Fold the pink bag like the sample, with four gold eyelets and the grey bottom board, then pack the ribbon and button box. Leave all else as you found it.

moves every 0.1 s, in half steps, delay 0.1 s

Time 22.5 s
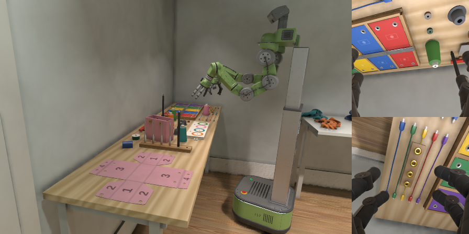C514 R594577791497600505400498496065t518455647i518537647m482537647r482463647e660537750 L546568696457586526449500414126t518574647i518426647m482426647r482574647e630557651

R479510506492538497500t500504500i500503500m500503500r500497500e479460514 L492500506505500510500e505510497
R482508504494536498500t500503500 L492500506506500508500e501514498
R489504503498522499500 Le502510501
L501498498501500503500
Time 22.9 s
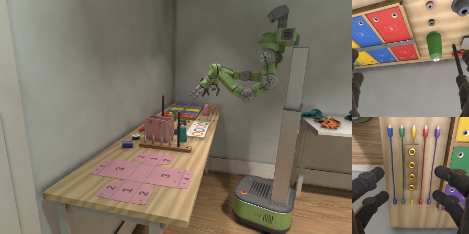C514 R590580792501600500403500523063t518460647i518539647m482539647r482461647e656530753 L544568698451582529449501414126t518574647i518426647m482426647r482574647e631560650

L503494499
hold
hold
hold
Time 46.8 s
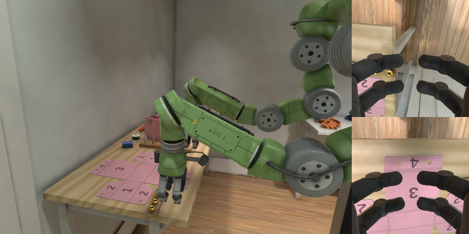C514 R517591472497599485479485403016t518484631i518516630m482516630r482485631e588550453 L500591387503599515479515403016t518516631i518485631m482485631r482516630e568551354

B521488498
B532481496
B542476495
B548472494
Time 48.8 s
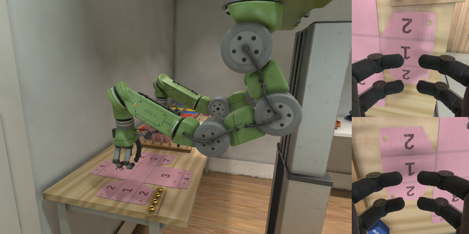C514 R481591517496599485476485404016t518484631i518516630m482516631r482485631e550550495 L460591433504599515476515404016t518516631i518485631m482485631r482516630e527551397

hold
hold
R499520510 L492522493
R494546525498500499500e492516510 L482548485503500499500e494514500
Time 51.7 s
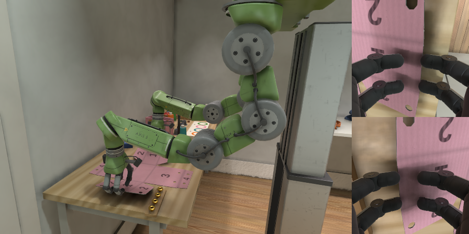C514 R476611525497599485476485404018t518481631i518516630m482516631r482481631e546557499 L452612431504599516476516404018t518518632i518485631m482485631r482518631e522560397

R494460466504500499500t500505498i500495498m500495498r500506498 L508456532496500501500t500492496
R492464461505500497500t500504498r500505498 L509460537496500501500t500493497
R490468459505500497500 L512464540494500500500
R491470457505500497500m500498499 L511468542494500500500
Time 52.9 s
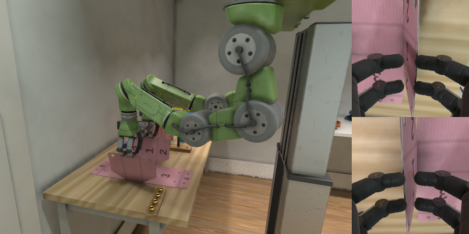C514 R470591502499600495476495403010t518487628i518512629m482513629r482487628e544547491 L458591454501600506475506403012t518513629i518485631m482485631r482513629e518548408

R496498469r500498502 L509498530503500499500t500504503r500505503
Ri500501500 Lt500504503
Rm500501500 Lr500504502
Ri500501500m500501501 Lr500504502
R503502499 L503504497
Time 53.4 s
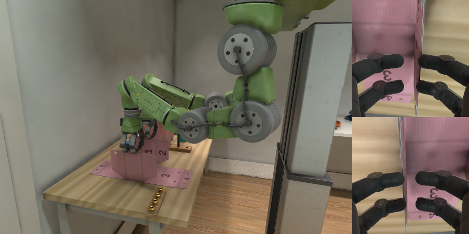C514 R468590497498600494475494403012t518486629i518514630m482514630r482486629e544546490 L459590460502600507475507403016t518516631i518485631m482485631r482516631e517547410

R503502499498500499500 L499492496
L493480496
L475474506t500500499r500500499
L454478518497500501500t500499498r500498498
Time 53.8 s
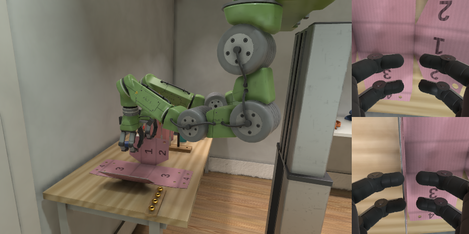C514 R468590497498600493475493403012t518486629i518514630m482515630r482486629e544546490 L457587459502600507475507403017t518518633i518485631m482485631r482519632e517546410

Rt500499501 L431488532496500501500
L415492541495500503500t500499499r500498499
L409494546495500503500
L411496546497500503500
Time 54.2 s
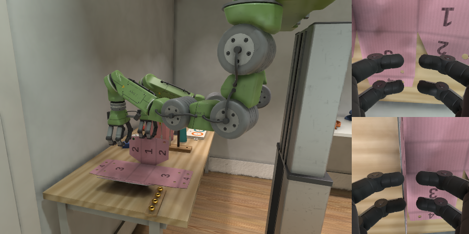C514 R468590497498600493475493403012t518486629i518514630m482515630r482486629e544546490 L442585467502600504475504403016t518516631i518485631m482485631r482517631e504540419

L421506541497500503500
L434522535
L458550524499500504500
L481576513
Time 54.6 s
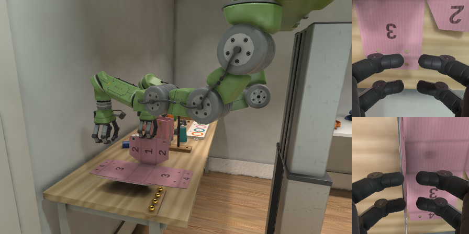C514 R468590497498600493475493403012t518486629i518514630m482515630r482486629e544546490 L426588475502600501475501403016t518516631i518485631m482485631r482516631e489532429

L496596505
L501600503
L503594503
L503584503
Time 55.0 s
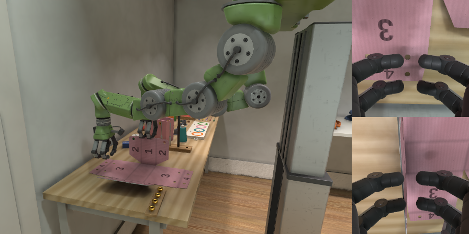C514 R469590497498600493475493403013t518486629i518514630m482515630r482486629e544546490 L425608477501600500475500403016t518516631i518485631m482485631r482516631e487536431

L502570501
L503556499
L503544499
L503534499
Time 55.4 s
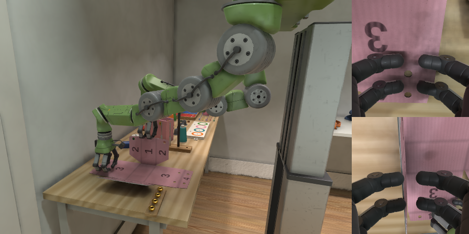C514 R469590497498600493475493403013t518486629i518514630m482515630r482486629e544546490 L425622477501600500475501403016t518516631i518485631m482485631r482516631e485537433

L503518499
hold
hold
R501502498486500504500 Li500499501m500499501r500500501
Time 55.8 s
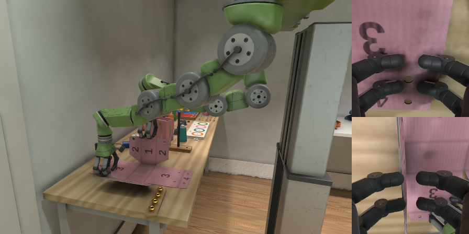C514 R469590497498600493475493403013t518486630i518514630m482515630r482486630e544546490 L425624477500600501475501403015t518516630i518485630m482485630r482516630e484536434

R501500498473500506500
R500500500468500508500 Lm500498501
R500500500468500508500
R501500498466500508500 Lt500500501i500498501
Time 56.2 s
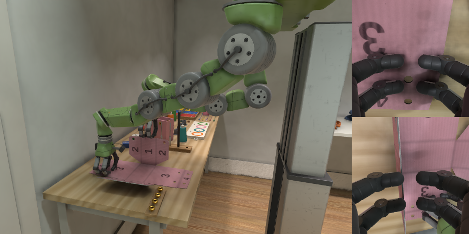C514 R468590496494597476476475406013t518486629i518514630m482515630r482486630e545546492 L425624477500600501475501403015t518516630i518485630m482485630r482516630e484536434

R501498498466500508500 Lr500501501
R501498498466500508500
R501500496468500506500 Lt500501501
R498510487477500505500 Lm500498501
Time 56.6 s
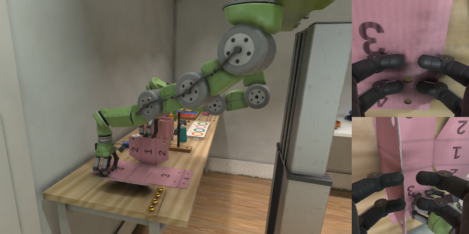C514 R468589495488588453478452415013t518486630i518514630m482515630r482486630e546546495 L425624477500600501475501403015t518515630i518484630m482484630r482516630e484536434

R496522475488500504500 Lt500501502
R492522461492500504500t500499500i500502500m500501500r500498500 Li500498501r500501502
R489520450493500502500
R485522438491500501500r500499500
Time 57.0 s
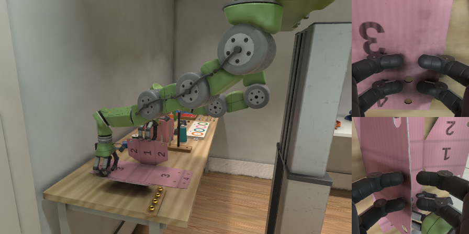C514 R467593489486582445480443420014t518485630i518515630m482515630r482485630e547549496 L425624477500600501475501403016t518516630i518484630m482484631r482516630e484536434

R483528429489500503500m500501500
R484536427489500503500
R484544434491502503500 Lr500502501
R488542448492502504500
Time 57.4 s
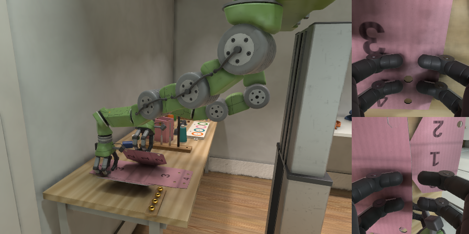C514 R463600474486578439481438424016t518484630i518516630m482516631r482484630e547552493 L425624477500600501475501403016t518516631i518484631m482484631r482516631e484536434

R492534466 Lt500502501
R497518482
R500508494 Li500499501
R501502498500500500500 Lm500499501
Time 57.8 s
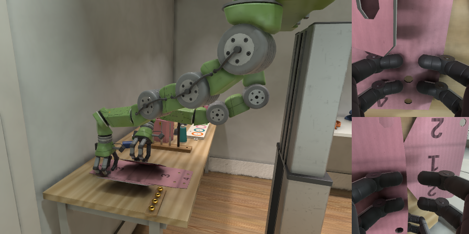C514 R461605468484576437481435426016t518484630i518516630m482516631r482484630e547556491 L425624478500600501475501403017t518516630i518484630m482484631r482516630e484536434

Rr500500501
Rt500499501
Rr500499501 Lt500501502i500499501
Lm500500501
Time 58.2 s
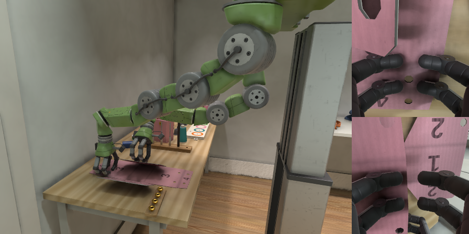C514 R461606468484576437481435426016t518484630i518516630m482516631r482485630e547556491 L425624478500600501475501403017t518516630i518484631m482484631r482516630e484536434

Rr500499501
Rt500499501
hold
hold
Rr500499501
Li500500501
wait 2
R502498501r500498501
R504486512503500499500 Lr500501501
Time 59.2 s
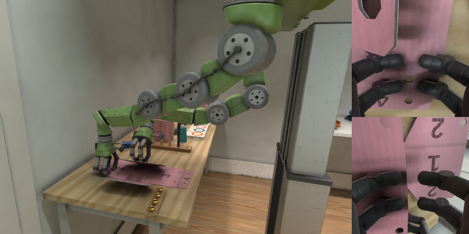C514 R461606468484576437481435426016t518484631i518516630m482516631r482484631e547556491 L425624478500600501475501403017t518516631i518484631m482484631r482516631e484536434

R507472523507500498500
R510460541513500498500r500499500
R513456555518500496500t500500499r500501499 Lt500500501
R515462562525500494500
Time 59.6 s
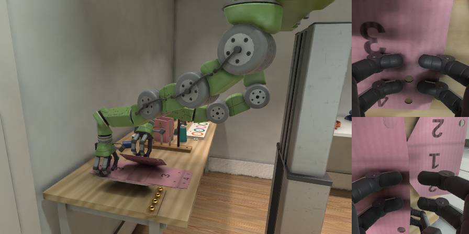C514 R463601473485580441480439423017t518483631i518516630m482516631r482483631e547554491 L425624478500600501475501403017t518516631i518484631m482484631r482516631e484536434

R515472562530498491500 Lm500500499
R514484559533498490500 Li500499500
R513490557535500490500 Lr500500501
R515492551532500492500
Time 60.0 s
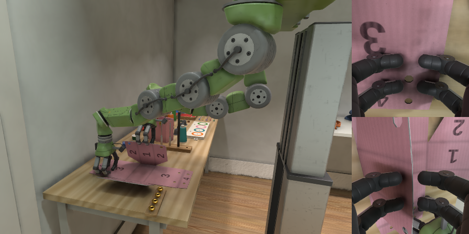C514 R466595487489590458478457412017t518484630i518516630m482516631r482484631e546549493 L425624478500600501475501403017t518516631i518484631m482484630r482516631e484536434

R514486547527500494500 Li500501500m500500501
R513476544521500494500 Li500501500r500501501
R510464541516500495500
R508464534512500496500
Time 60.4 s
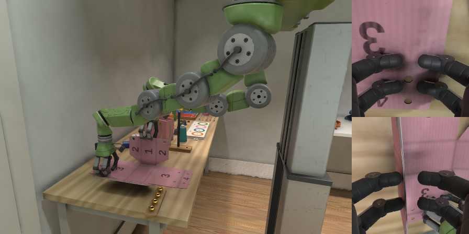C514 R469592498494597477476476406017t518484630i518516630m482516631r482484631e546546493 L425624477500600501475501403016t518516631i518484631m482484631r482516631e484536434

R506470525509500499500
R504484512
hold
hold
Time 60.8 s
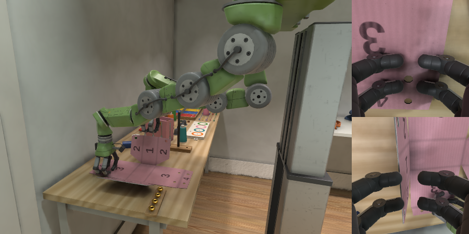C514 R470586504495598483476482405017t518484630i518516630m482516631r482484631e545543493 L425624477500600501475501403016t518516631i518484631m482484631r482516631e484536434

Lt499501501
hold
hold
Lr500501501
Re489520503
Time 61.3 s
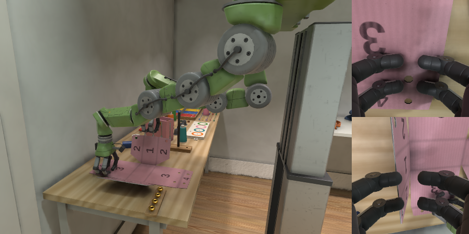C514 R470586504495598483476482405017t518484630i518516630m482516631r482484631e545543493 L425624478500600501475501403015t518516630i518484630m482484631r482516631e484536434

Re489520503 Lt500502501
Lt501502501m500499500
R501500498 Li500499500
hold
R489500496501500498500e482506503 L506494496
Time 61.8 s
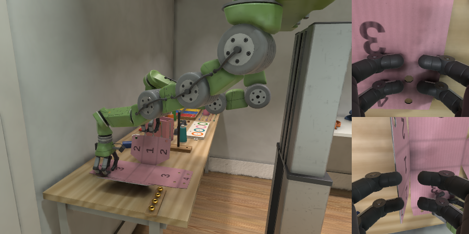C514 R470586504495598483476482405017t518484630i518516630m482516631r482484631e545544493 L425624478500600501475501403016t518516630i518484630m482484630r482516630e484536434

R468498494504500499500e463504503 L506470496i500499501e503502499
R444496490507500498500e444496503 L502440494e518516485
R426496488509500499500 L503414491502500501500t500499499r500500499
R416494485511500497500 L507416473507500498500r500499499
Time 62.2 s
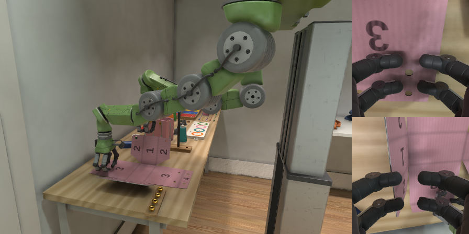C514 R464586503497599485475485404017t518484630i518516630m482516631r482484631e538544494 L425618478500600501475501403018t519517631i518483631m482484630r482517631e486538432

R410492485513500498500 L509434446512500496500i500501499
R410496485513500500500 L512460418519500494500
R413502484513500500500 L512478399523500493500i500501500
R425514486510500501500 L513488391526502492500
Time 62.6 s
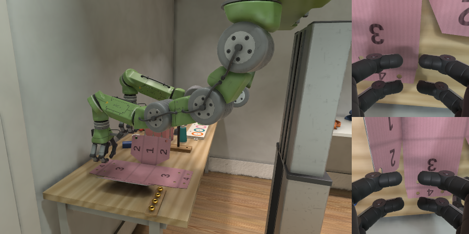C514 R445586501500600493475493403017t518484630i518516630m482516631r482484631e520539493 L426605468502600509475509404017t519516630i518484630m482484630r482516631e492545422

R442530489508500503500 L514490389526502492500
R463552492506500502500 L515490391526500492500
R480572496 L516492396526500492500
R492584497 L520496408523500493500
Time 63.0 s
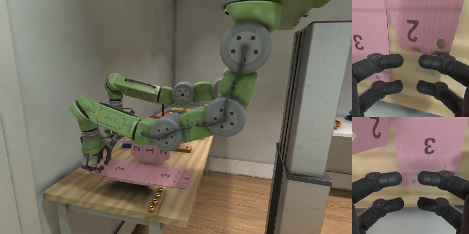C514 R432592499501600499475499403017t518484630i518516630m482516631r482484631e508535492 L428602446507596528476529407016t519516630i518484631m482484630r482516631e498551405

R501590498 L526500427521500494500
R503586497 L536508449519500494500
R503578497 L547516465517500493500
R504568499 L554522478515502494500
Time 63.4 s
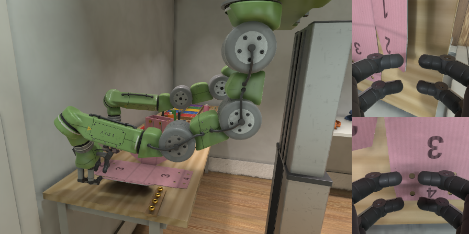C514 R430610498501600499475500403017t518484630i518516630m482516631r482484631e507539491 L433602430510589544477545414016t519516630i518484631m482484630r482516631e504554395

R504556501 L556522485514502496500
R504544501 L555522487514500496500
R504534501 L554522488514500496500
R504524499 L543516491509500497500
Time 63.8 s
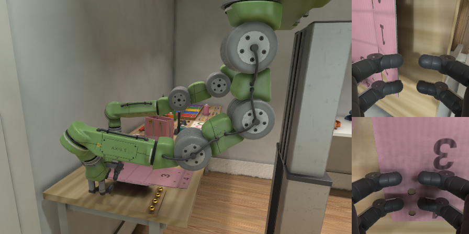C514 R430622498501600499475499403017t518484630i518516630m482516631r482484631e505540491 L444607426513584553479554419016t519516630i518484631m482484630r482516631e513558392

L523508495505500497500
Rt500500501i500500501
hold
Rt500501501m500501501r500500501
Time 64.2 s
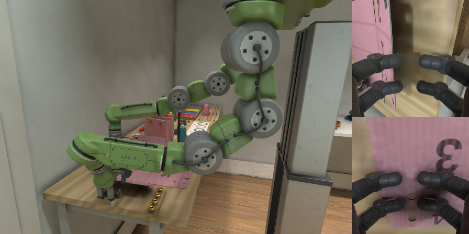C514 R430624498500600500475500403016t518484630i518516630m482516630r482484630e504540491 L450609425515581557479559422016t519516630i518484631m482484630r482516631e518560391

hold
Rt500501502r500499502 L501500503
Rt500500502i500500502m500501502 L504506514
L506510525
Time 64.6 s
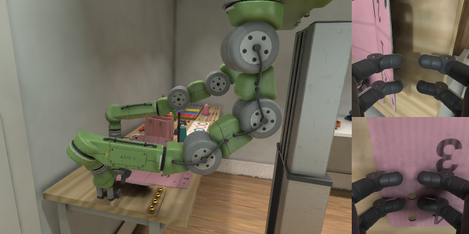C514 R430624498500600500475500403016t518485630i518516630m482516630r482484630e504540491 L450609425515581557480559422016t519516630i518484631m482484630r482516631e518560391

L507512530
R506510500 L508514532m500500501
L508514532m500500501
Ri500501501 L509508530i500499500
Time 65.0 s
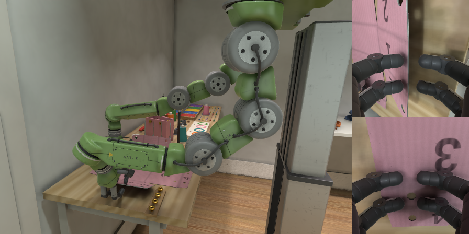C514 R430624498500600500475500403015t518484631i518515631m482515631r482484631e504540491 L451612431515581557480559422016t519516630i518485631m482484631r482516631e519561392

L509490530497500501500
Rt500499501i500502501 L509468530
Rm500502501 L510448539497500501500
L515438551
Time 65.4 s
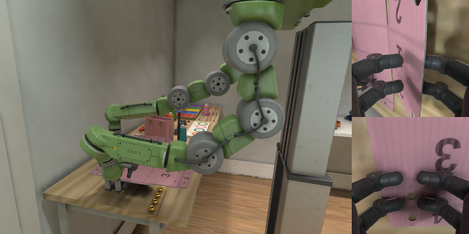C514 R430624498500600500475500403015t518484631i518515631m482516631r482484631e504540491 L453609437514582555479557421017t519516630i518484631m482484631r482516631e521561394

L517438563498500499500
Ri500502501 L517446569
L519456576
Rm500502501 L520468580
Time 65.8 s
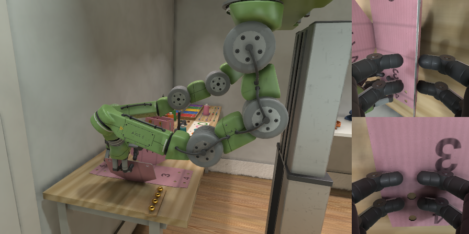C514 R430624498500600500475500403015t518485630i518515630m482516631r482484631e504540491 L457597451514583554479556420017t519516630i518484631m482484631r482516631e521558396

L520482585
Ri500503501r500498501 L522494587504500499500
Rt500498502 L522508585509500499500
L522522581513500498500
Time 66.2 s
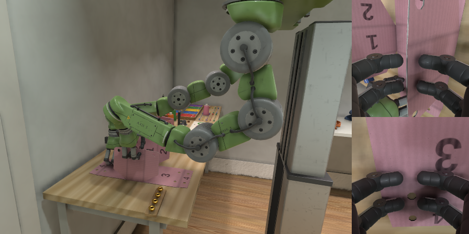C514 R430624498500600500475500403015t518485630i518516630m482516630r482484630e504540491 L461594469515582555479557421017t519516630i518484631m482484631r482516631e521557401

L519538576513500498500
L517546569511500497500
Ri500502502 L514544553509500499500
L511538537
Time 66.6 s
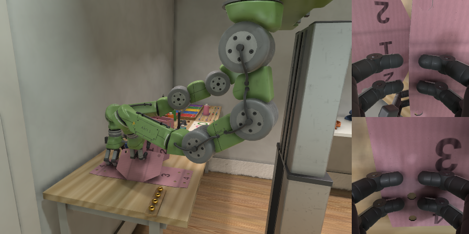C514 R430624498500600500475500403016t518485630i518516630m482516630r482484630e504540491 L466601485517577561480564425017t519516630i518484631m482484631r482516631e520559405

Rt500497502 L504524518
hold
hold
Ri500502502r500498502
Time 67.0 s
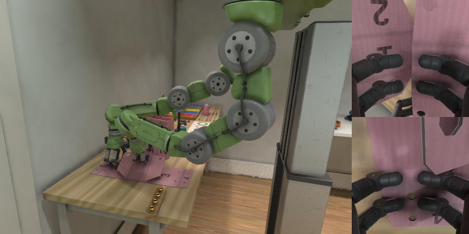C514 R430624498500600500475500403016t518484630i518516630m482516630r482484630e504540491 L466605488516576563480565426017t519516630i518484631m482484631r482515630e520561406

Lr500501501
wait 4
L502500501
hold
Lr500502501
hold
Rt500497503
hold
L501498498
Rr500497502 L497488489498500499500
L494474475494500500500
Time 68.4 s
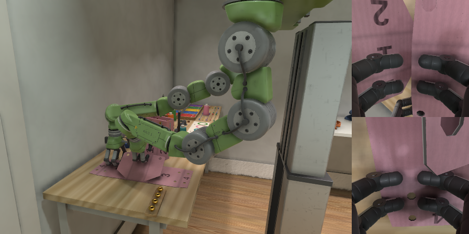C514 R430624498500600500475500403016t518484631i518516631m482516631r482484631e504540491 L466605488516576563480565426017t519516630i518484631m482484631r482516631e520561406

L490462459487500502500
L487456445482500504500r500499500e496488494
L485462438475500506500
L485472438468500508500
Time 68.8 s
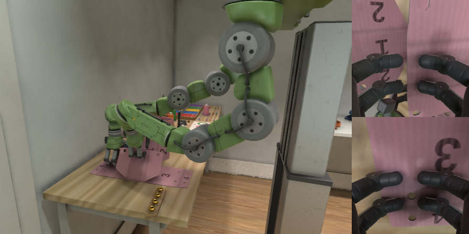C514 R430624498500600500475500403016t518484631i518516631m482516631r482484631e504540491 L464597478514583555479556420017t519516630i518484631m482484631r482517631e520559405

Rt500497502 L484482440466500508500
L485490442466500508500
L486494447468500506500
L489488452473500506500
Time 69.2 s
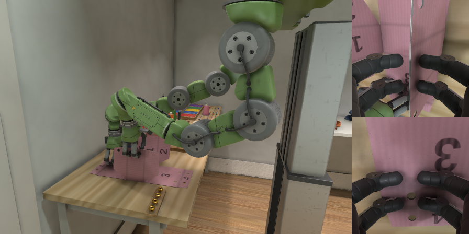C514 R430624498500600500475500403016t518484631i518516631m482516631r482484631e504540491 L460594465508594534477535409017t519516630i518484631m482484631r482516631e519555405

Rm500501501 L490476454477500505500
L491464457482502504500
Rr500498501 L492464466489502503500
L494472475493500502500
